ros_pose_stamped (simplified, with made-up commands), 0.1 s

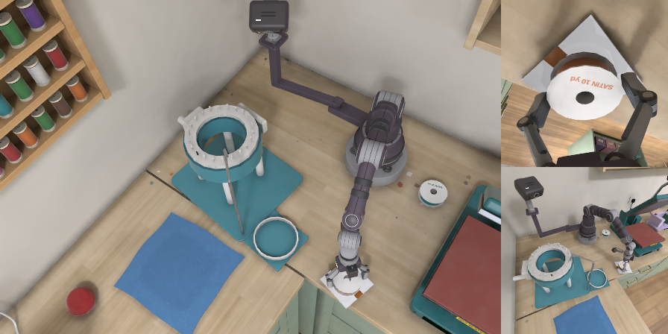R 354 120 20, 11 13 -99, -75 66 0, 76. Camera 727 229 1176, -37 -37 -85, -60 80 -9
pose: {position: {x: 0.3542, y: 0.1201, z: 0.0203}, orientation: {x: -0.412, y: 0.907, z: 0.035, w: 0.078}}
gripper: {position: 0.0757}

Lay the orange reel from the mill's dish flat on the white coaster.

pose: {position: {x: 0.3542, y: 0.1201, z: 0.0201}, orientation: {x: -0.412, y: 0.907, z: 0.034, w: 0.078}}
gripper: {position: 0.0919}
